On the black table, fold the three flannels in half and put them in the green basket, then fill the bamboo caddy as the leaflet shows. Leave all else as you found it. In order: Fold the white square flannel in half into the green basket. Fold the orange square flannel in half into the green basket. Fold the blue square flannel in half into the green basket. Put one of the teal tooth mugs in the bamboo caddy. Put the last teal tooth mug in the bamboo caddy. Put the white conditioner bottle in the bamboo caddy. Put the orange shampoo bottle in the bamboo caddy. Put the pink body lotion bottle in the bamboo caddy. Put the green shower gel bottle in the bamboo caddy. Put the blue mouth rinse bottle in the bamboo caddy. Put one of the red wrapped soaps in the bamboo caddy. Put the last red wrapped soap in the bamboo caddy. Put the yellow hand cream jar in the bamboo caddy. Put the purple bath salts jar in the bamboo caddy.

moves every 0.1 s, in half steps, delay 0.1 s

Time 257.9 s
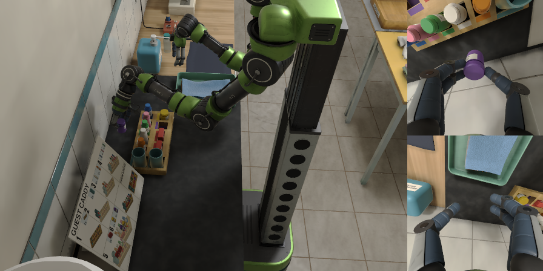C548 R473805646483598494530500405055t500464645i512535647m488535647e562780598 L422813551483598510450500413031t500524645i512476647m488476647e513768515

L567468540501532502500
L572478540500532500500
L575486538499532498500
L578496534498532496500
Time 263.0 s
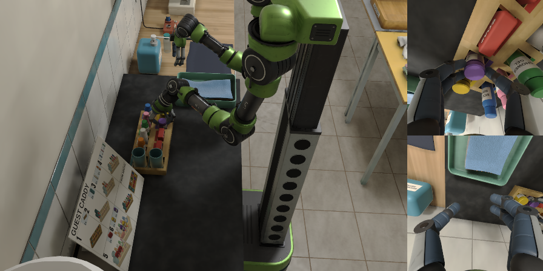C548 R473805646483598494530500405055t500464645i512535647m488535647e562780598 L460839575495598518406501465032t500525645i512476646m488476646e537777507

Lt500503500i500497500m500497500
Lt500503500i500496500m500496500
Lt500505500i500495500m500494500
Lt500504500i500496500
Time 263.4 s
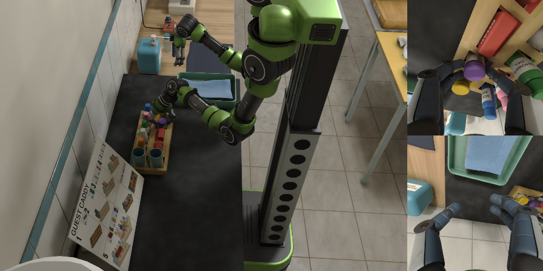C548 R473805646483598494530500405055t500464645i512535647m488535647e562780598 L460840575495598517406502465040t500529645i512472646m488472646e537777507

L504498498
hold
Li500499500
L502494499
L502484499
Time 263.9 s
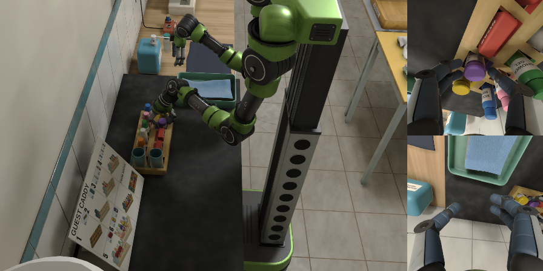C548 R473805646483598494530500405055t500464645i512535647m488535647e562780598 L460840575495598517406502465045t500532645i512470646m488469646e537777507

L502474499500502500500
L502466499
L503460496500500500500t500501500i500499500m500499500
L503454496503498501500
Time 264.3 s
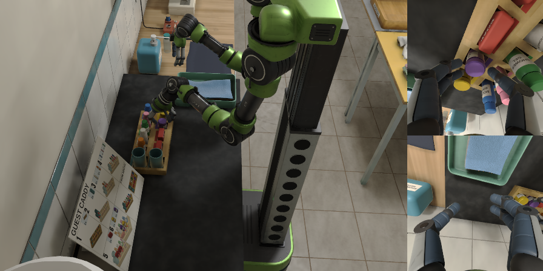C548 R473805646483598494530500405055t500464645i512535647m488535647e562780598 L460836575495598517406502465046t500532645i512469646m488469646e537777507

L507450492501496502500t500502500i500498500m500498500
L514448488501494502500
L522444482498492501500t500503500i500497500m500497500
L531442473498490501500
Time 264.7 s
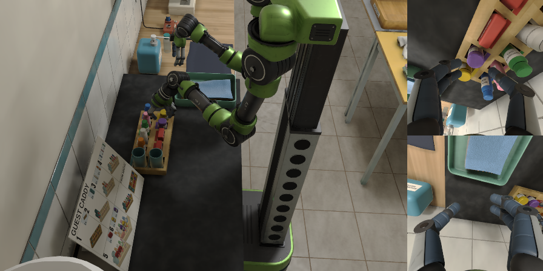C548 R473805646483598494530500405055t500464645i512535647m488535647e562780598 L461828574494598518407501464048t500533645i512468646m488468646e538777506

L535440464498488501500t500503500i500496500m500496500
L538440456498486501500
L538440447498484501500t500504500i500496500m500496500
L535444442498482501500
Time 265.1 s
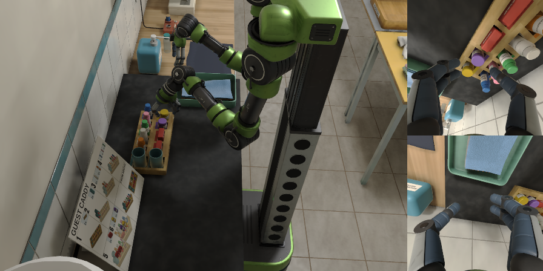C548 R473805646483598494530500405055t500464645i512535647m488535647e562780598 L467817568492598517410500456055t500536645i512464646m488464646e543779501

L533448438500482500500t500504500i500497500m500497500
L531454437500482500500
L529458438499482498500t500503500i500497500m500497500
L526462437499482498500
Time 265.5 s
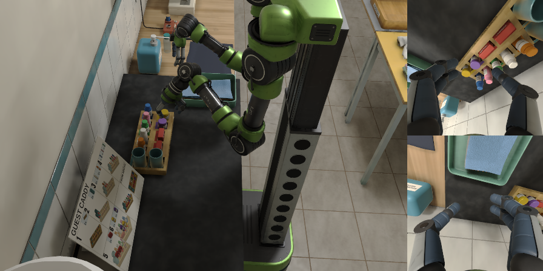C548 R473805646483598494530500405055t500464645i512535647m488535647e562780598 L472808557490598516415500447062t500540645i512461646m488461646e547780495

L524466438499482498500t500503500i500497500m500497500
L525470440500482500500
L526474442500482500500t500503500i500497500m500497500
L524476443500482500500
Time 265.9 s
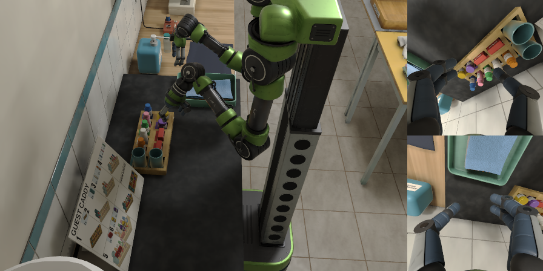C548 R473805646483598494530500405055t500464645i512535647m488535647e562780598 L476803548489598515421500439067t500543645i512459646m488459646e550780492

L523480443499484498500t500502500i500497500m500497500
L521480444499484498500
L520484447499484498500t500502500i500497500m500498500
L519484450500484500500m500498500
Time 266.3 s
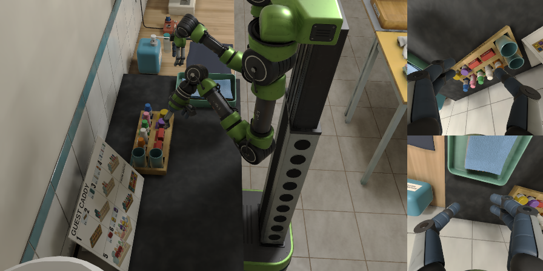C548 R473805645483598494530500405055t500464645i512535647m488535647e562780598 L479799538488598514427501431072t500545645i512456646m488456646e554780487

L519486450498484501500t500502500m500498500
L520486452498484501500
L518488452498486501500t500502500i500498500m500498500
L517490455500486500500
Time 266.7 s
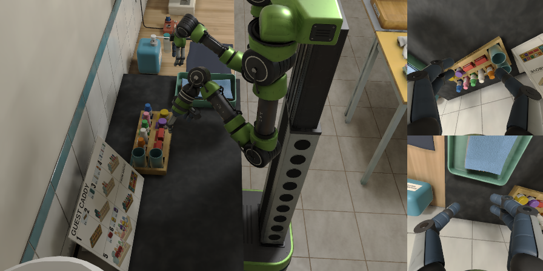C548 R473805645483598494530500405055t500464645i512535647m488535647e562780598 L483796529486598512435500424076t500547645i512454646m488454646e560779483

L517492458500486500500t500502500i500498500m500498500
L517492458500486500500
L514494466500488500500
L510496479
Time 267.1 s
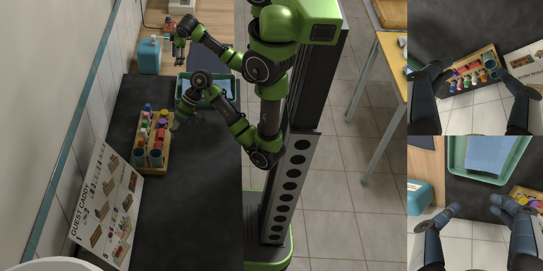C548 R473805645483598494530500405055t500464645i512535647m488535647e562780598 L485795521485598511442500419079t500549645i512453646m488453646e564779480

hold
hold
hold
hold
